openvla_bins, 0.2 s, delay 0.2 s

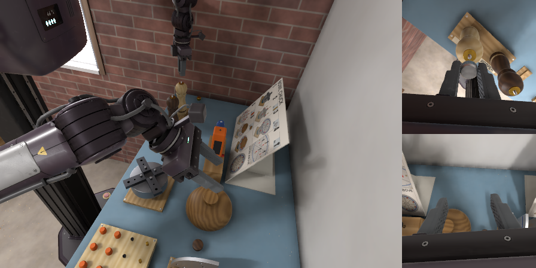R 32 83 450, 69 56 46, -6 67 -74, 60. L -86 -277 940, -8 73 68, 37 65 -66, 24. Base. Camera 680, 8 -73 -67

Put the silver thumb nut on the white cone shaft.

128 128 128 128 128 128 140 128 129 129 128 125 125 43 128 128 128
